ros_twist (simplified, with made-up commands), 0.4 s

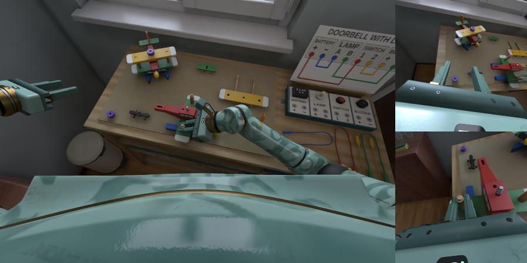R 357 54 891, 14 81 -57, 99 -17 1, 14. L 420 396 1041, 75 -34 -57, -42 -91 1, 50. Base. Camera 104 0 1419, 41 0 -91, 0 -100 0

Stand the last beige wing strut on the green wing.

right_twist: {linear: {x: -0.001, y: 0.000, z: -0.009}, angular: {x: 0.02, y: 0.00, z: 0.00}}
right_gripper: {position: 0.029}
left_twist: {linear: {x: 0.000, y: 0.000, z: 0.000}, angular: {x: 0.00, y: 0.00, z: 0.00}}
left_gripper: {position: 0.050}
cmd_vel: {linear: {x: 0.000, y: 0.000}, angular: {z: 0.000}}
